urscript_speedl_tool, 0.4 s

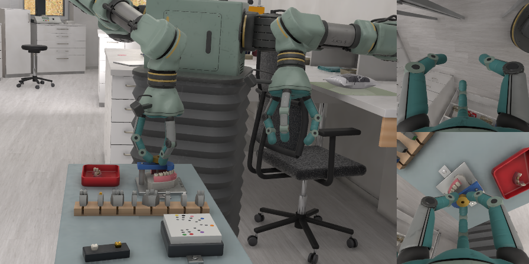R -66 311 1098, 0 100 0, -54 0 84, 19, tips 0 -17 147, 15 7 146, -15 10 147. L 207 259 1120, 0 94 -33, -65 25 72, 70, tips 0 43 147, 37 -21 147, -37 -22 147. Base. Camera 381, 1 22 97, 100 -6 0

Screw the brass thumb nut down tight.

speedl(in_tool([-0.001, 0.000, 0.000, -0.01, -0.01, 2.09]), a=5) # right
rq_move(247) # right
set_thumb([0.000, 0.000, 0.000]) # right
set_index([-0.002, 0.004, -0.001]) # right
set_middle([-0.003, -0.003, 0.000]) # right
speedl(in_tool([0.000, 0.000, 0.000, 0.00, 0.00, 0.00]), a=5) # left
rq_move(130) # left
set_thumb([0.000, 0.000, 0.000]) # left
set_index([0.000, 0.000, 0.000]) # left
set_middle([0.000, 0.000, 0.000]) # left
set_base([0.000, 0.000, 0.000])
